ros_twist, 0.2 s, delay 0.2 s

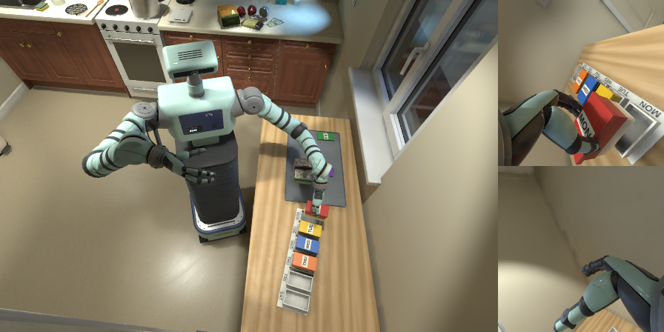R 499 -8 696, -7 97 -24, 98 11 15, 81, tips 13 -10 103, 18 89 104, 3 90 105. L 492 448 155, 13 22 -97, -87 49 -1, 51, tips 11 -8 104, 18 -71 105, 4 -72 105. Base. Camera 906 -3 1279, -53 15 -83, 24 97 2

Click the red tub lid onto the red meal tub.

right_twist: {linear: {x: 0.000, y: 0.000, z: 0.000}, angular: {x: 0.00, y: 0.00, z: 0.00}}
right_gripper: {position: 0.081}
right_thumb: {thumb_x: 0.000, thumb_y: 0.000, thumb_z: 0.000}
right_index: {index_x: 0.000, index_y: 0.000, index_z: 0.000}
right_middle: {middle_x: 0.000, middle_y: 0.000, middle_z: 0.000}
left_twist: {linear: {x: -0.010, y: -0.007, z: -0.040}, angular: {x: 0.03, y: -0.01, z: 0.00}}
left_gripper: {position: 0.037}
left_thumb: {thumb_x: 0.000, thumb_y: 0.000, thumb_z: 0.000}
left_index: {index_x: 0.000, index_y: 0.000, index_z: 0.000}
left_middle: {middle_x: 0.000, middle_y: 0.000, middle_z: 0.000}
cmd_vel: {linear: {x: 0.000, y: 0.000}, angular: {z: 0.00}}
